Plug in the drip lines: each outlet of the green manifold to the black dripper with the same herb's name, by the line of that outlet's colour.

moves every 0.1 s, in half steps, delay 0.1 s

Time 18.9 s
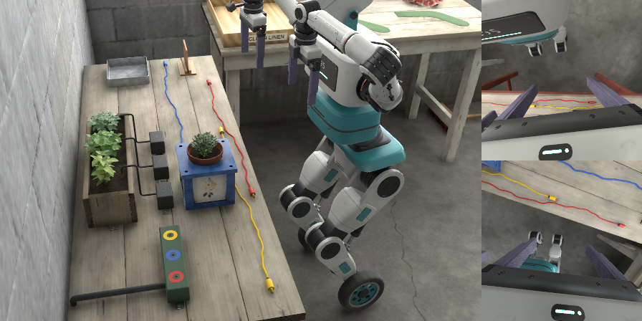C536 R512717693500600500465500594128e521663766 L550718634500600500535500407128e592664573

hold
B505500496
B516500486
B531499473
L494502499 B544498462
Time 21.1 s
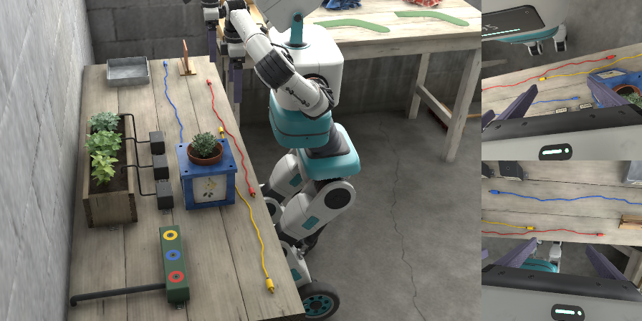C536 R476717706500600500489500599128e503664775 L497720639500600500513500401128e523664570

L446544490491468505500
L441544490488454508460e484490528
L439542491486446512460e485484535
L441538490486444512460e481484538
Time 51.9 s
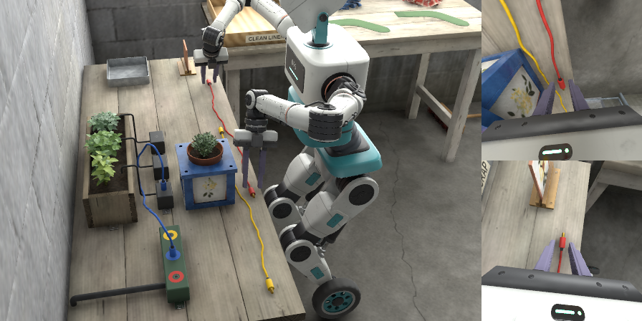C536 R470772756491591541598500521035e510692792 L511772581495590457599511511035e556693550

Re499510502 L500510496
R499502502
hold
R500500500500500500465 L500498500500500500465
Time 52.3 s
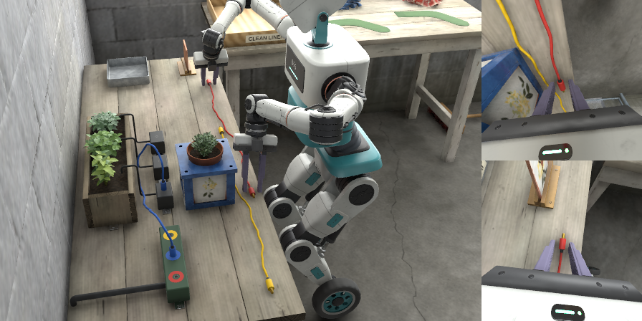C536 R470774756491591541598500521035e510695793 L511774580495590457599511511035e557695549

hold
hold
hold
hold
hold
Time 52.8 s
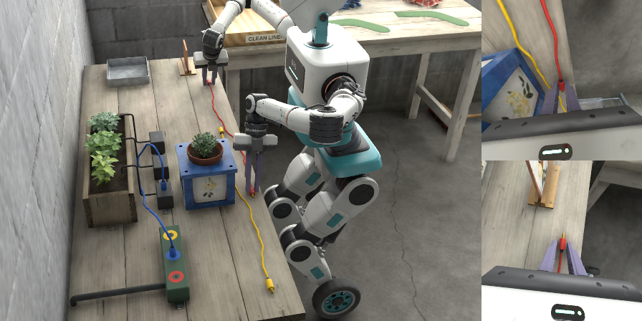C536 R470774756491591541598500521025e510695793 L511774580495590457599511511016e557695549

hold
hold
R503482499 L502482501500498500500
R505460498497502501500 L504460502501498503500
R507436494493504501500 L506434502505494504500
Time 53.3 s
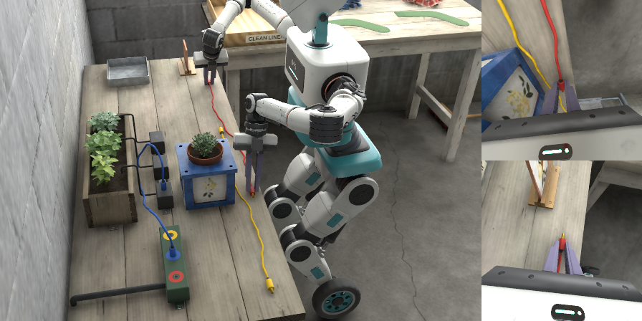C536 R470773756491591541598500521015e510694793 L511772580495590457599511511015e557694549

R509420489489508504500 L506416501508488508500
R511410481480514506500 L504404502513478514500
R512408472472518510500 L502398501520470520500e554486491
R510414463467522512500 L501402498525466524500e556494492
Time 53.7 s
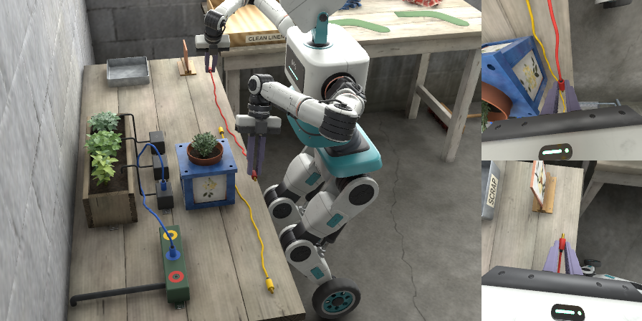C536 R472756753490594532599506515015e516692797 L512755580492592463596517522015e565691547

R506424457462524512500 L498410495526464526500e552502492
R504432451460526513500 L495420491526462526500
R501438448457528514500 L492426488527460529500
R498442445455528513500 L491430481529458530500
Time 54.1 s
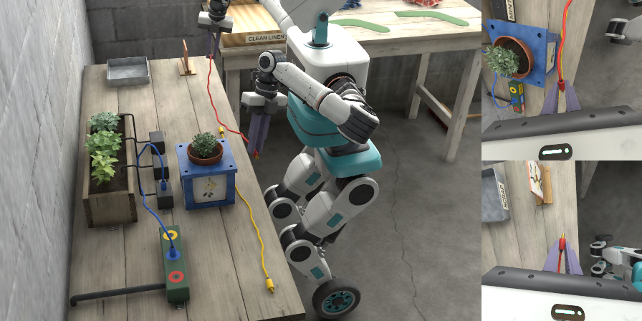C536 R474739744484598507598517494015e523692801 L512734579482596478582527551015e577691545

R493444440454526515500e524508515 L489434476529458530500
R488442436454528515500 L488438467527460529500
R484440430454528515500 L487440455526462526500
R477440422456526516500 L484444441524464526500
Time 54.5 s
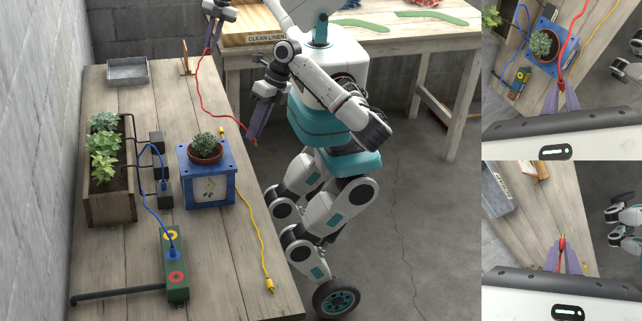C536 R472725731471593479592520466015e527693804 L510719574465593491554529579015e585696543

R468440418459526515500 L482448427522468525500
R459440413461524514500 L476456414519472521500
R452442405464522513500e481460474 L468462403516476518500
R446450403469518511500e474452465 L458470397512480514500
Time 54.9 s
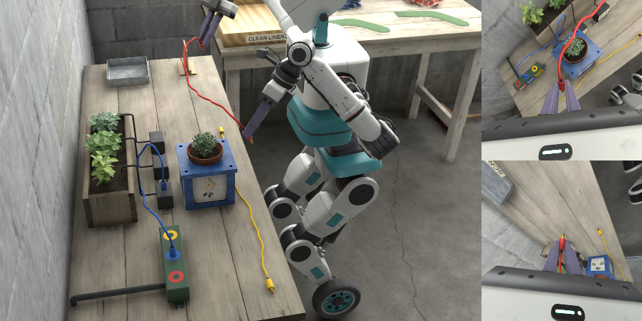C536 R465712713455579459581516443015e525690802 L506708558450587497528520594015e590701542

R443458401474516510500e464450452 L448480395510482513500
R439472399479512508500e457450442 L433490399508484512500
R438484397484510506500 L421498405507486509500
R440496398487508505500 L412504416505488509500e455466509
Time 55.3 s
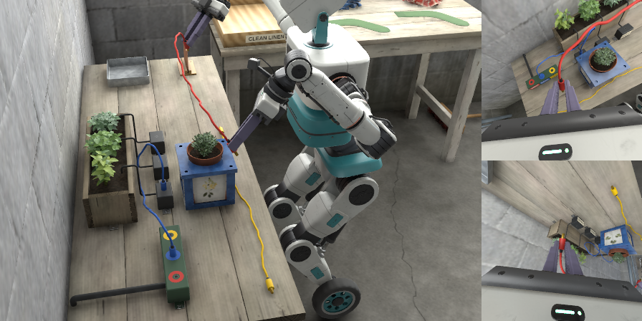C536 R453703691445567450572508431015e518679791 L494703535443582498513512598015e587699543

R442506398489506504500 L404510424504488511500e445464511
R444516397494504504500 L401516431506488511500
R448526395496502505500 L400526435506490511500
R455536391496502505500e456488405 L405532437504490511500
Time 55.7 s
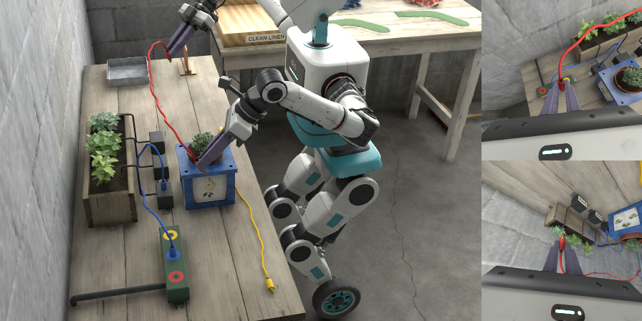C536 R441703668441562448568504427015e507671773 L474705518438578497504507600015e574692545

R464544393496502505500e461494403 L417538440503490512500
R474550395496502505500e466502402 L433544443502492512500
R482556394496502505500e470510402 L449550445502494512500
R492560397494502504500e477516403 L468554447502496512500
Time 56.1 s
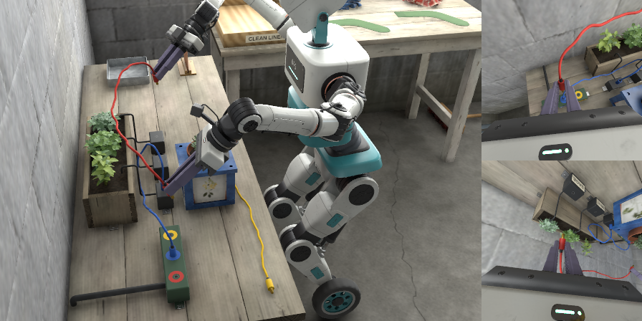C536 R433712644439559447567503426015e498670751 L457713504432574496496503600015e558692549

R500564400494502504500e480522404 L486560446503496514500
R507570403493502506500 L501566448502496516500
R514576408492504508500 L513572451499498517500
R516584418492504509500 L523580458499500522500
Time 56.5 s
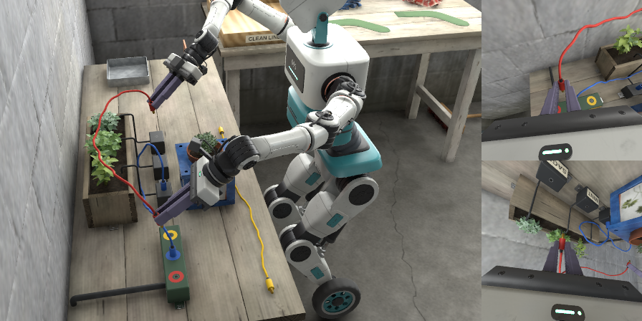C536 R433726621437555445566501425015e493674730 L453727492425566495493500600015e554700549

R518586429491502511500 L530584465500500526500
R518580449490502509500e485564448 L531578474500500526500
R515568470491502507500e488556467 L526566485498500525500
R507550488493500506500e490542483 L518548495498500519500
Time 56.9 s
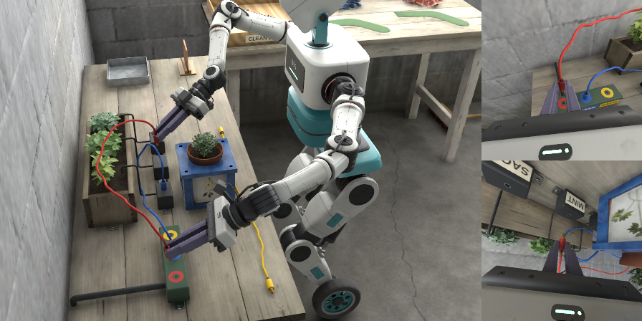C536 R437744605432547443564500423015e490687714 L459745484415552494493500600015e568713543

R503534497496500505500 L511532500499500513500
R502518501 L504516502499500506500
L502504501501500503500
R500500500
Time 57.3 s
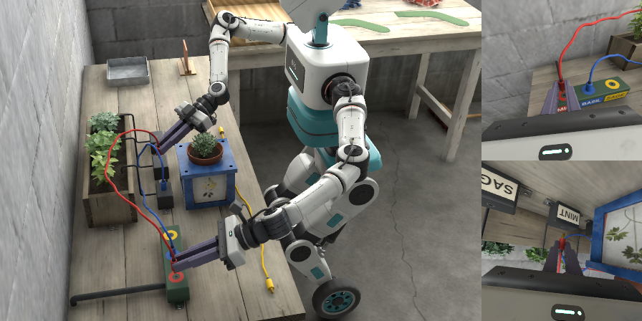C536 R438752604431542442564500423015e488694712 L462753483410543493492500600015e575719542

hold
hold
hold
hold
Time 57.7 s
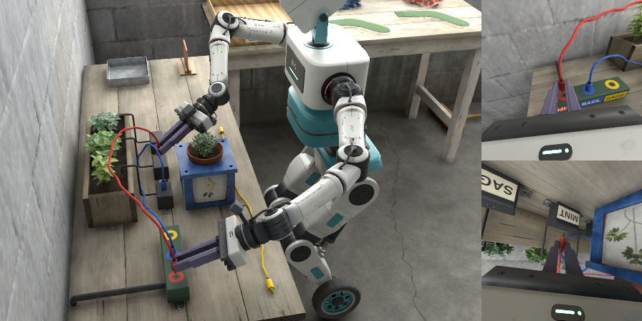C536 R438752604431543442564500423015e488694712 L462752483410542493492500600015e575719542

hold
R497504501499500502500 L502506501499500502500
R496510505 L502510501499500506500
R496516505499500502500 L502514501499500506500
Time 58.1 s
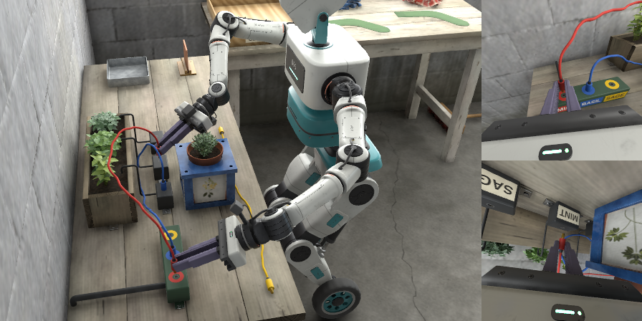C536 R438753604430542442564500423015e488695712 L462753484409542493492500600015e576719541

R498516504 L502514501498500504500
R499516502 L502514501
R499516502 L500516500
R500518500 L500518500
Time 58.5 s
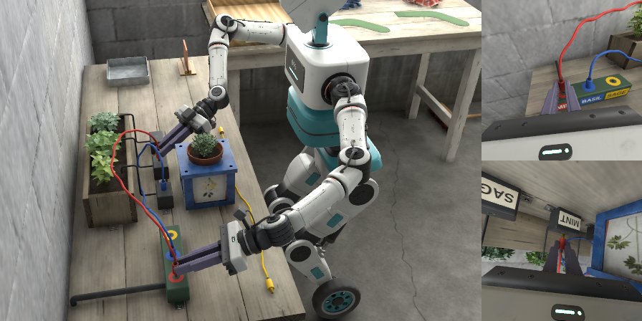C536 R437756605430541442564500423015e487698713 L462756484408539493492500600015e577721541

R500522500 L500518500
R498532499503500497500 L500526500501500498500
R498536499506500496500 L500532500501500494500
R498540499508500492500e503504488 L498538499500500489500
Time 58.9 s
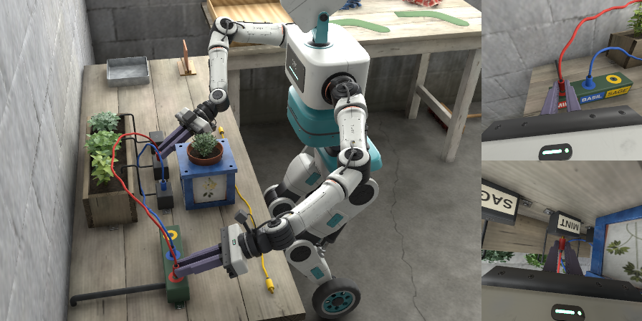C536 R437758605430540441564500423015e486700712 L462758484408537493492500600015e576722542

R498550499e503506488 L498544499
R498556499508500491500 L498550499501502487500
R498560499510500487500 L498554499
hold
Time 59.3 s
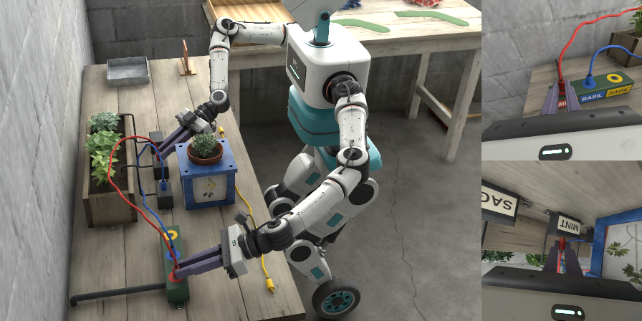C536 R437758605429539441564501423015e487700711 L462759484408538492491500600015e575722542

R496556498
L500552500
hold
hold
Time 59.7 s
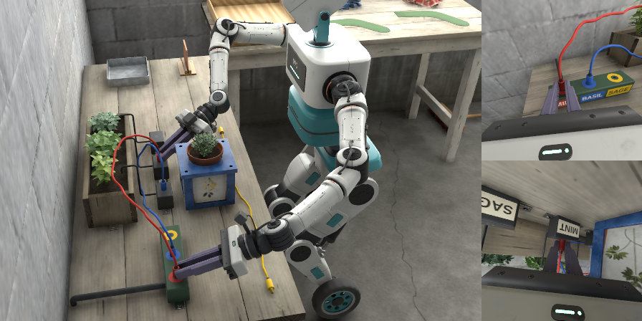C536 R438760605430541441564500424015e487701711 L462759484408538492491500600015e575723542

L498552499502502486500
hold
hold
hold
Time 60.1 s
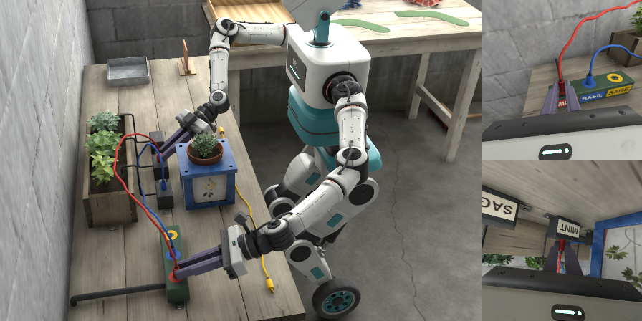C536 R438760605430541441564500424015e487701711 L462759484408538492491500600015e575723542

L500556500
L500562500503502484500
L500566500
L500558500500502485500
L500560500
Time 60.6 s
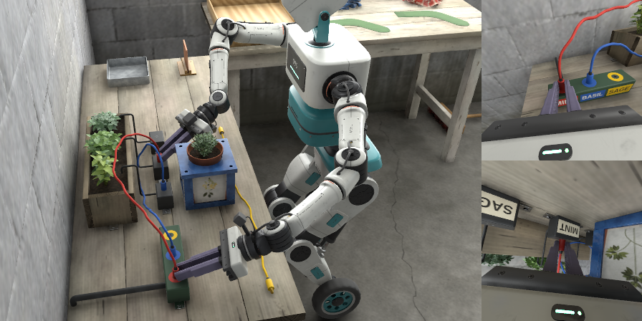C536 R438760605430541441564500424015e487701711 L462760484408539492491500600015e574723542

hold
hold
hold
hold
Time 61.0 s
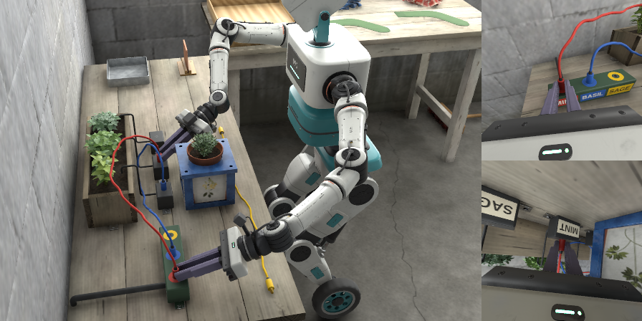C536 R438760605430541441565500424015e487701711 L462761484408538492491500600015e574723542

R493530495507502494500 L500540500501502487500
R493516495503502497500 L500522500501502494500
R495502496501500498500 L500508500502502496500
R495492496500500500500 L500494500501502498500
R495490496 L500492500500502500500
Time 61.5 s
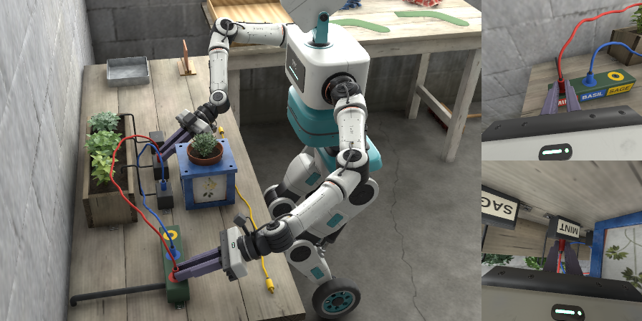C536 R438760605430542442564500423015e486700712 L462761484408539492491500600015e576723542

hold
hold
hold
R494490498497500503520 L502492501499500502520
R494494498 L502496501
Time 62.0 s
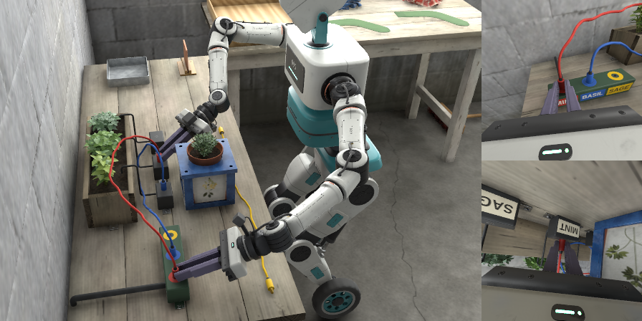C536 R438760605430543442564501423015e487699712 L462761484409540493492500600015e576722542

R494498498 L502500501
R497504497500500500500
L500510500
hold
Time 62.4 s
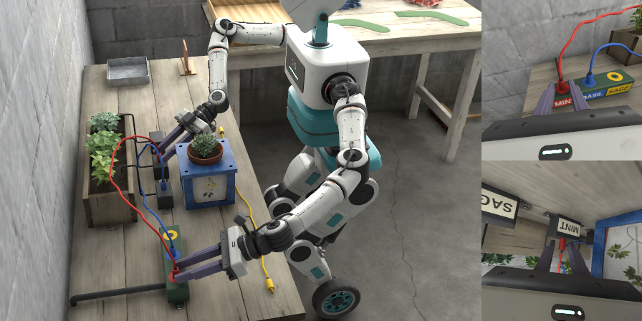C536 R437760605430542442564500423035e486700712 L462760484408539493492500600035e576722542

hold
hold
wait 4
L499502502
hold
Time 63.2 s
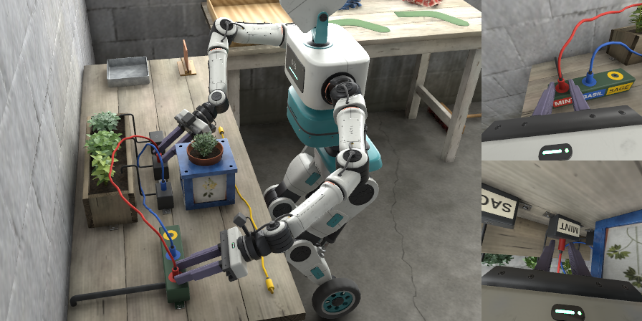C536 R437760604430542442564500423035e487700712 L462761484408539493492500600035e576723542

hold
hold
R514492513e500486511 L517494501
R530486526503498499500e500468524 L538486503499502497500
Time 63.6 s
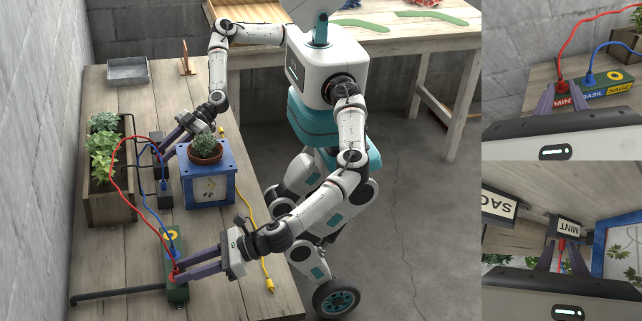C536 R437760604430542442564500423035e487700712 L462761484408539493492500600035e576723542

R547478542512492497500e505446535 L560478508490510487500
R558478553526486491500e515420541 L571478513482518475500
R563482560539480486500 L574482515478526466500
R564486563547476483500 L572486514474532460500
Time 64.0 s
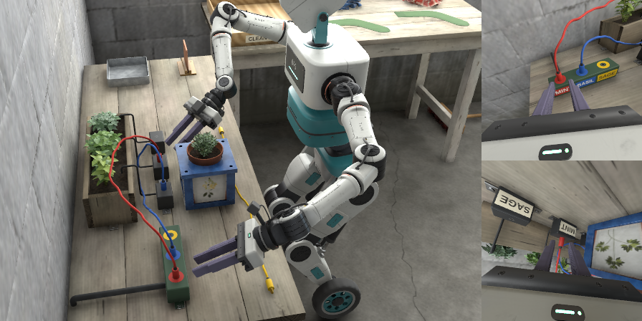C536 R448755615437553443570507429035e488689719 L476756486414550497502510599035e586718541

R559490560549476482500 L569492512471532457500
R554494556549474482500 L564494514469532456500
R553496553547474481500 L557496514469534456500
R552498551547474481500 L552498511469534456500
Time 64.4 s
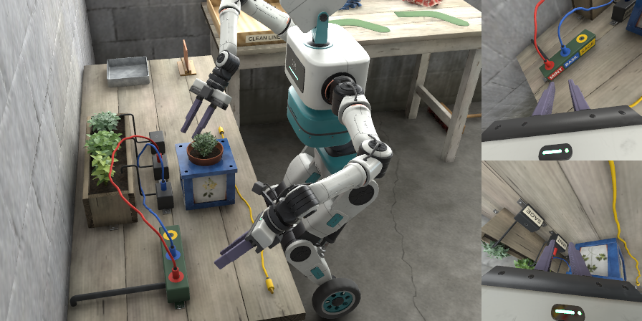C536 R461753628454578457583520448035e496670725 L491754489434575501532527591035e588715541

R548502549549474482500 L550500511469534456500
R548504549549472482500 L547502512469534456500
R546508550550472480500 L545506511469534456500
R542510549549474482500 L545508511469534456500
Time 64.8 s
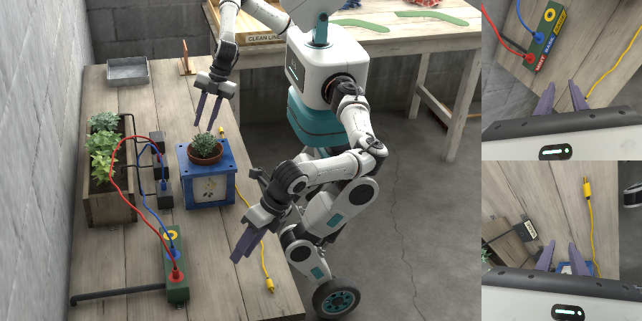C536 R470753638470593477593523471035e497670725 L501754491457590496559531574035e584713541

R540510548549476482500 L542510509469534456500
R538514549548476484500 L541512507472532455500
R536518548547474483500 L541516505472532455500
R534522547547474483500 L539520501470532459500e504498502
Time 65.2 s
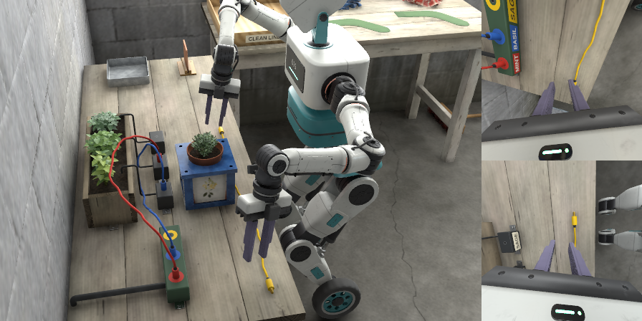C536 R479756649485598509599516497035e497673715 L511756493487597480584522549035e582712541

R527526544541478485500 L534526497475528463500
R518528538533484488500 L527526494480522470500
R510528528522490494500 L516526494486514481500
R505524518510494498500 L509524493493506491500
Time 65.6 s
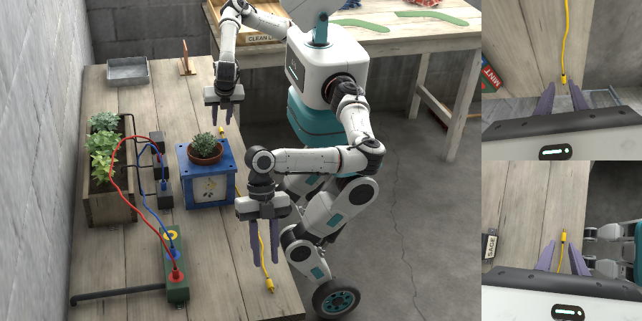C536 R486762659492592539598501518035e498678706 L518762492508591460597502525035e583712541

R500514509503498499500 L504514495
hold
hold
R500500500500500500500
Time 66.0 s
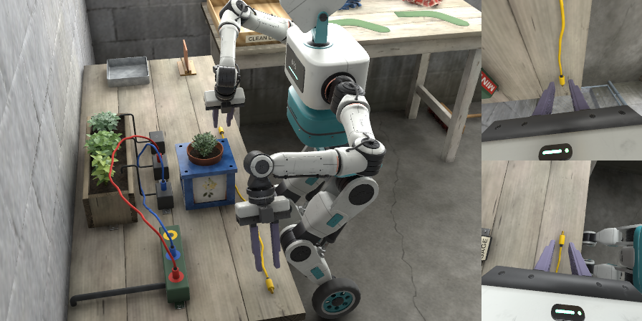C536 R486764661492591541598500520035e497680704 L519764491510591459597500524035e584713541

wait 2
R499508502 L502510496500502500500
R499518506 L503520493500506500500
R498528510502502501500 L503528488500506500500
R497532512 L504530486500506500500
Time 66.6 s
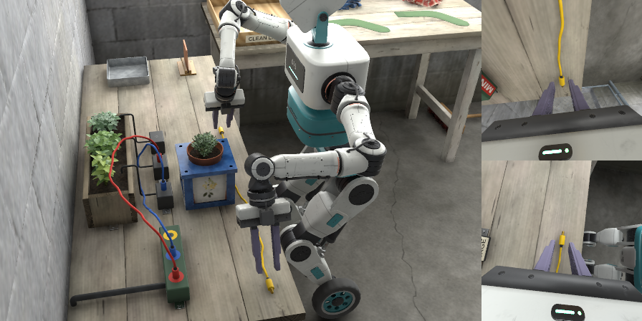C536 R486766661492591541598500520035e497681705 L519766490509591459598500522035e584713541

R497530512 L504530486
R497526512 L503526488
R498518510 L501520492
R499512506 L501514494
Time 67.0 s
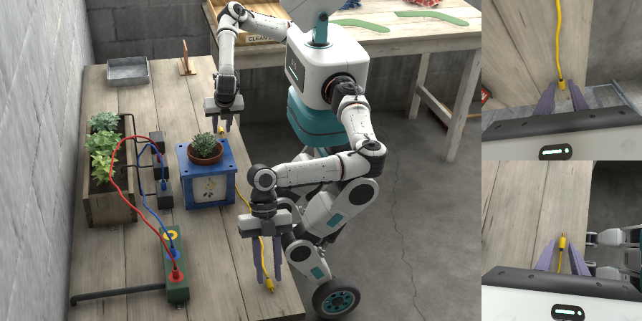C536 R485772664492591542598500519035e495684705 L520772488508591458598500520035e585714541

hold
R500502500
R500500500500500500465 L500500500500502500465
hold
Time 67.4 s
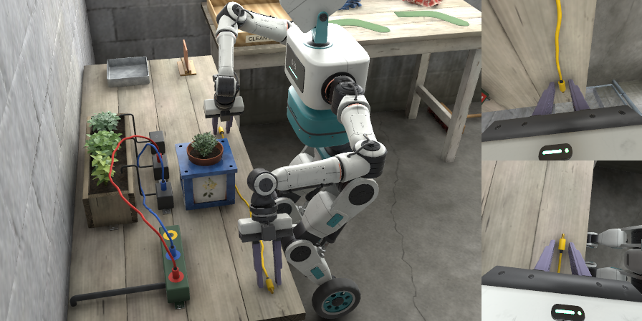C536 R485774665492591542598500519035e494684706 L520775487508591458598500520035e585715541

R500500500
hold
hold
hold
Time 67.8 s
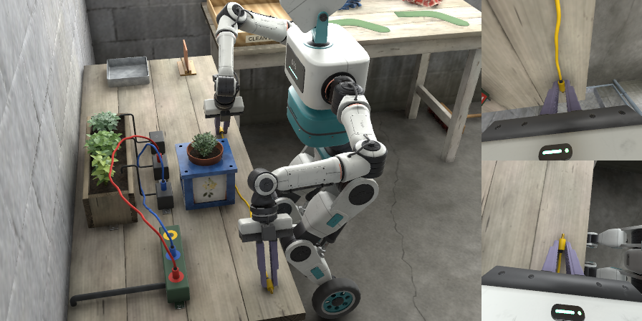C536 R485774665492591542598500519017e494684706 L520775487508591458598500519016e585715541

hold
hold
R508482501 L510482502500498500500
R518460503499502502500 L519460506502498501500
R526434505496504505500e518450523 L526432509505496504500
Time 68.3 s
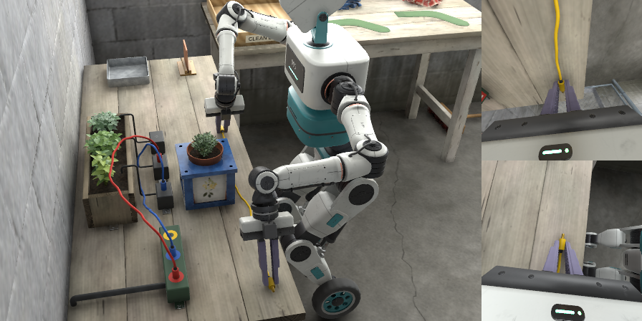C536 R486773665492591542598500519015e495683706 L521773487508590458598500519015e586715541

R532414507491508505500e524438534 L532414512506492507500
R530398506486514507500e526434551 L535398515510486513500
R526390505481520509500e528434560 L533388519514482517500
R520388504475526513500e534436567 L526386520519478521500
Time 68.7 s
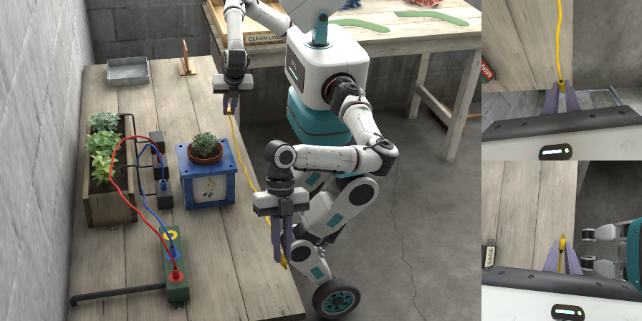C536 R492752666490594534599507510015e499671714 L529752490503594465596507527015e592713541

R510396502472528514500e536444568 L517396521523474523500
R502422501477522512500e517472536 L506424516519478517500e482472501
R497450501485516509500e518476534 L499452513512486512500e493470501
R496466500488512508500 L497464507509488510500e500474504
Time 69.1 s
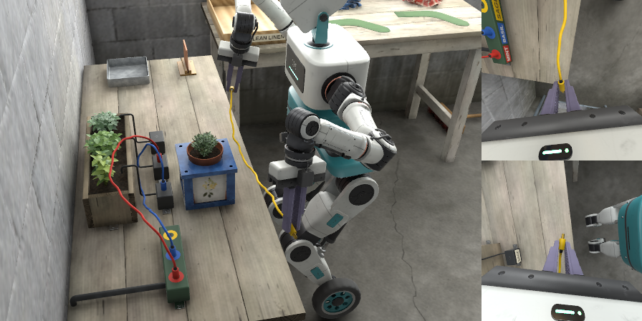C536 R495733667485597520598516492015e506659728 L532733494494597478589515543015e589709541

R496464498488512508500 L499466506509488510500e502474505
R496464500486512507500 L499464508509488510500e500472504
R489452500483516510500 L493454512512486514500e501464507
R478428499474526515500 L486432518518478523500e496450509
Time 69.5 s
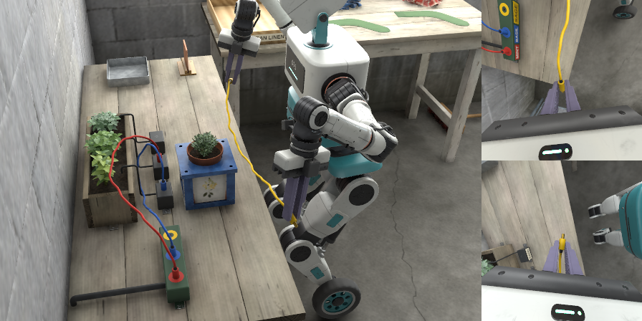C536 R494725667481598511596521480015e510655734 L532725495488598484583518552015e589703542

R465408500465532520500 L473418521524470530500e488444512
R451406503463534521500 L458422526526468531500
R432414501465534520500 L439434526525470528500
R413426499468532519500 L419448526523472527500
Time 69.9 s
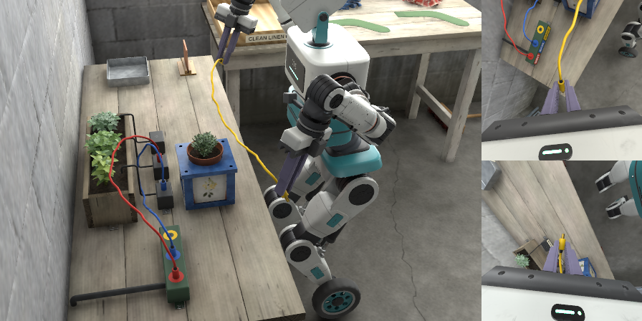C536 R485704667467594492583525451015e516651745 L524707501468595498564523574015e586691545

R399446498468530519500 L402462525521474527500
R387470499470528520500e492510518 L389476526521474527500
R380498496471526518500e484514511 L381492529520476524500
R379522491473526517500 L379506528520478524500
